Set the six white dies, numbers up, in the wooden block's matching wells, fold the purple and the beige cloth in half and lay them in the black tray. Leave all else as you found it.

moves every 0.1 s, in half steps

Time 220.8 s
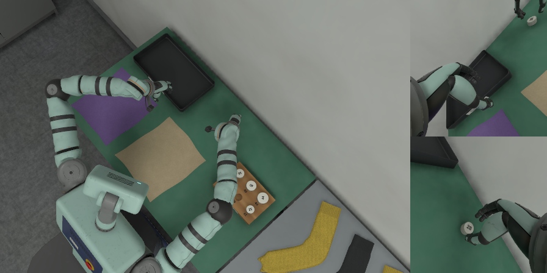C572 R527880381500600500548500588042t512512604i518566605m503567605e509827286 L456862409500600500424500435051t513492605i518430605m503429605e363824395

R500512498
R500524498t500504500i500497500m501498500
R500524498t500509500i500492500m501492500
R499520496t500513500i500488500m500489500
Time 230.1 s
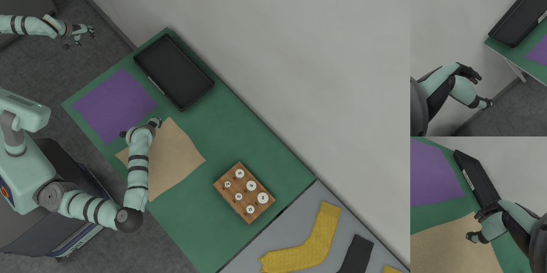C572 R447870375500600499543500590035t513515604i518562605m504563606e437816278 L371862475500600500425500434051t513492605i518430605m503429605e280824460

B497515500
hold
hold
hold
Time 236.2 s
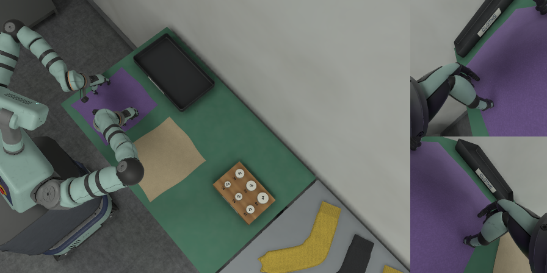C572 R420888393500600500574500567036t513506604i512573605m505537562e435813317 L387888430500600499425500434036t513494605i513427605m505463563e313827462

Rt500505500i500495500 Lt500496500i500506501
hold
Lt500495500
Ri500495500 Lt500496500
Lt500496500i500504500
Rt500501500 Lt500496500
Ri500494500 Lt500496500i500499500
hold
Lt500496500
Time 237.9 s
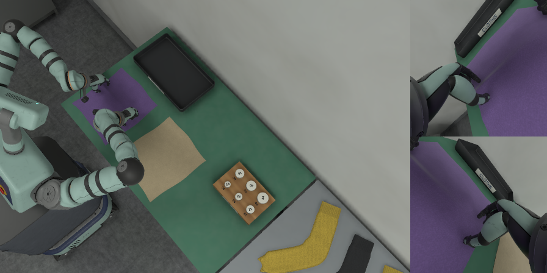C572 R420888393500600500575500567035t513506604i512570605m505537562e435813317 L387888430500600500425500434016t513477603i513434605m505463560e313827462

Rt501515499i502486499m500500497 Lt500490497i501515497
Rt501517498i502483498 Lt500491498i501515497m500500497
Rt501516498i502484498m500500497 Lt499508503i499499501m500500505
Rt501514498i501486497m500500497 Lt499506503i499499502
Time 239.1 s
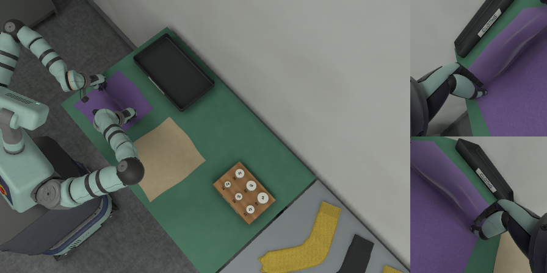C572 R420888393500600500575500567000t514532602i515545603m505537554e435813317 L387888430500600500425500434000t513467605i513450607m505463563e313827462

Ri501493498 Lt500494500i501504499
Rt500508498i501492498 Lt500494500
R498496498 L497498496t500495498i501509498
R500494498t500509497i501492497 L498496498t501488496i503517495m500500498
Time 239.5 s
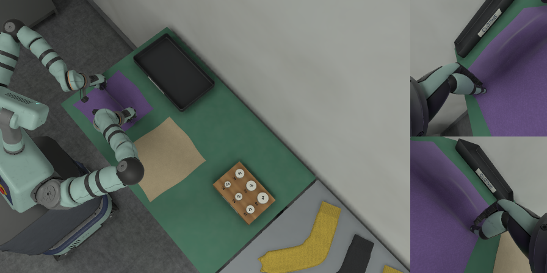C572 R420888393500600500575500567000t514532603i514544604m505538552e435813317 L387888430500600499425500434000t513463605i513450607m505463563e313827462

R500494498t500511496i501491496 L498494498t502483493i504523492m500500497
R498488498 L498488498t502481493i504522491
R498482498 L500482498t501481493m500500497
R498472500 L500474498m500500497
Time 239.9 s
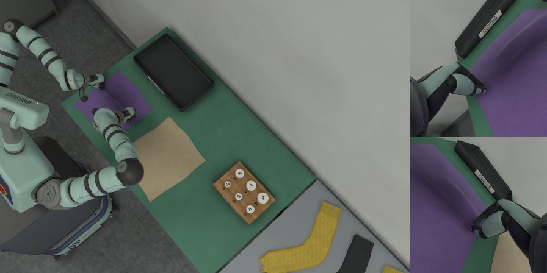C572 R420886393500600500575500567000t513532603i514544604m505538552e435812316 L387886430500600499425499434000t513464605i513453606m505463560e313826461

R498464500 L498466498t502481493
R500458498 L498460498m500500497
R500458498 L500458498
R500468498 L500468500m500500498
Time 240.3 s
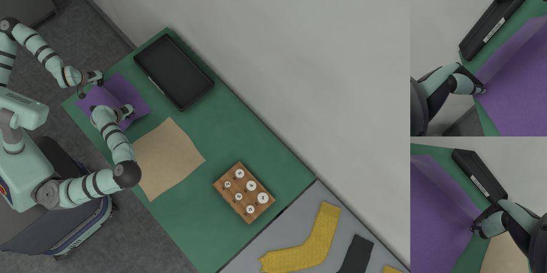C572 R420878393500600500575500567000t513532603i514544604m505538552e434809314 L387878429500600499425500434000t513463605i513453607m505463556e311822460

R498480498 L498480500m500500498
R498490500 Lm500500498
Lm500500498
Lm500499498
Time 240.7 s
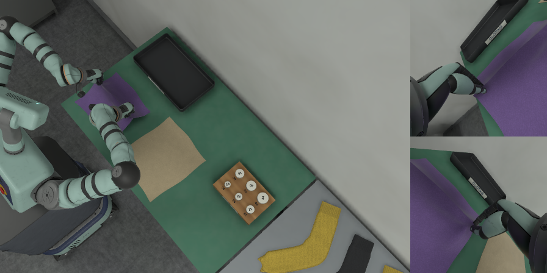C572 R420876393500600500575500567000t513532603i514544604m505538552e433808313 L387876430500600499425499434000t513463605i513453607m505463554e311821460

hold
R500492498 L500492498
R500472498 L500472498
R498448498 L498446498
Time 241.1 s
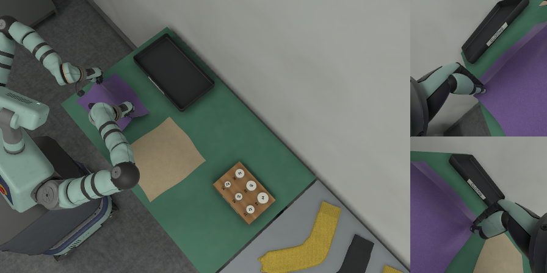C572 R420873393500600500574500567000t513532603i514544604m505538552e433807312 L387874430500600499425499434000t513463605i513453607m505462553e310820460

R497420496 L497420496
R498400498 L497402496
R498398498 L498396498
R500402498 L498400500
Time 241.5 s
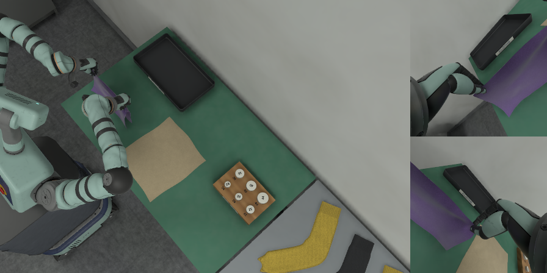C572 R420851393500600500575500567000t513532603i514544604m505538552e429800307 L387851430500600499425500434000t513463605i513453607m505462553e307811457

R500422500 L500420498
R498448500 L500446498
R498474498 L500472498
R500490498
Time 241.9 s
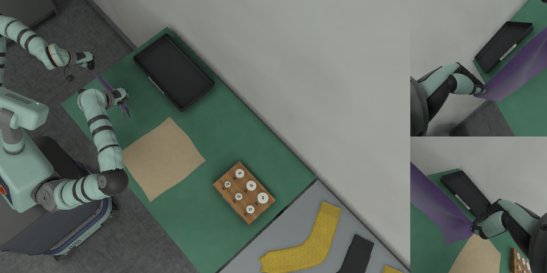C572 R419842393500600500575500567000t513532603i514544604m505538552e426796306 L387842429500600499425499434000t513463605i513453607m505462553e306806454

hold
hold
hold
B502499500
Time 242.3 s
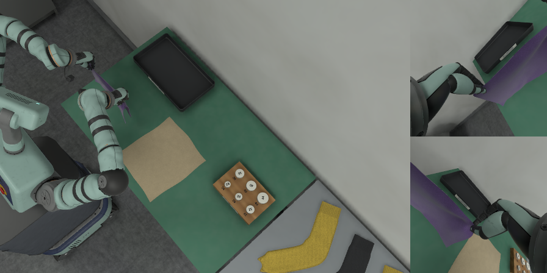C572 R420842393500600500575500567000t513532603i514544604m505538552e426796306 L387842429500600499425500434000t513463605i513453607m505462553e306806454

B512493500
L500498500 B525485500
B535479500
B540477499
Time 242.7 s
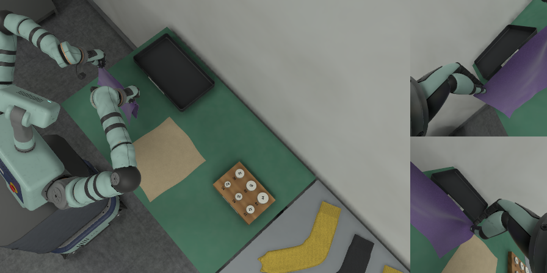C572 R433842396500600499575501567000t513532603i514544604m505538552e437797308 L400842432500600499425499434000t513463605i513453607m505462553e317806456

B537479499
B528484499
B514492500
hold
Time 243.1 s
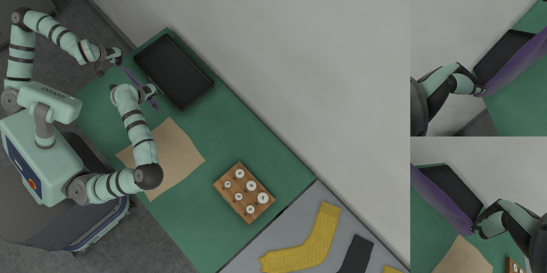C572 R445843397499600500575501566000t513532603i514544604m505538552e450796310 L413842434499600499425499434000t513463605i513453607m505462553e330805459

hold
hold
R507504503
hold
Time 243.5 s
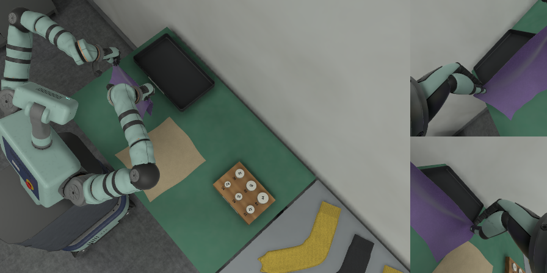C572 R444842398500600499575501567000t513532603i514544604m505538552e450796310 L411842434500600499425499434000t513463605i513453607m505462553e330806459

hold
hold
hold
hold
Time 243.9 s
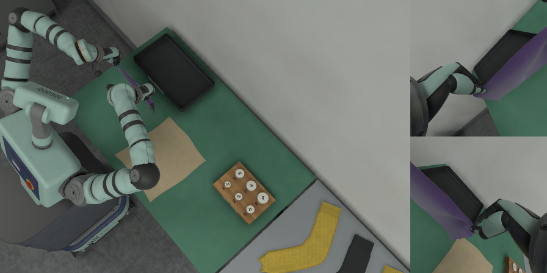C572 R444842397500600500575500567000t513532603i514544604m505538552e450796310 L411842434500600499425500434000t513463605i513453607m505462553e330806459

hold
hold
hold
hold
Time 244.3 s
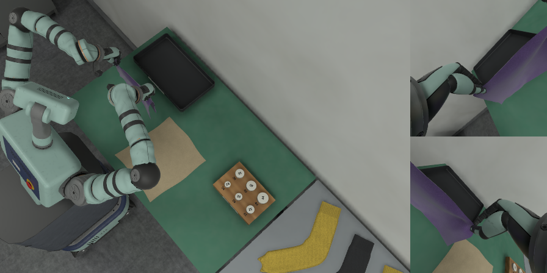C572 R444842398500600500575500567000t513532603i514544604m505538552e450796310 L411842434500600499425499434000t513463605i513453607m505462553e330806459

hold
hold
hold
hold
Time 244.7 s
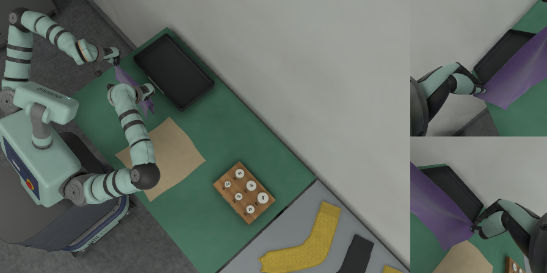C572 R444842397500600500575500567000t513532603i514544604m505538552e450796310 L411842434500600499425499434000t513463605i513453607m505462553e330806459

hold
hold
hold
hold
